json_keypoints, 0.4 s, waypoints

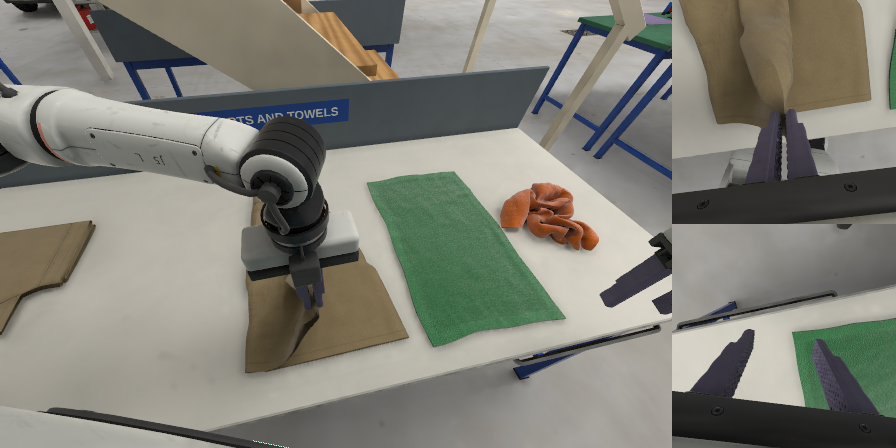R 420 -448 944, 0 -1 -100, 0 100 -1, 70. L 335 77 964, 1 -3 -100, 35 -94 3, 6. Base. Head 9 49. Camera 147 11 1364, 65 10 -75, 15 -99 0
{"right": {"points": [419.6, -447.1, 1064.3, 419.6, -492.8, 944.6, 419.7, -402.8, 944.0]}, "left": {"points": [333.7, 80.6, 1083.6, 339.2, 65.0, 964.0, 330.0, 89.8, 963.3]}, "base": [0.0, 0.0, 0.000], "head": [0.152, 0.851]}

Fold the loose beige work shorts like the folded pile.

{"right": {"points": [419.5, -447.1, 1065.0, 419.5, -492.7, 945.3, 419.7, -402.8, 944.8]}, "left": {"points": [347.7, 17.0, 1058.0, 349.2, 12.5, 937.4, 339.7, 37.9, 939.3]}}
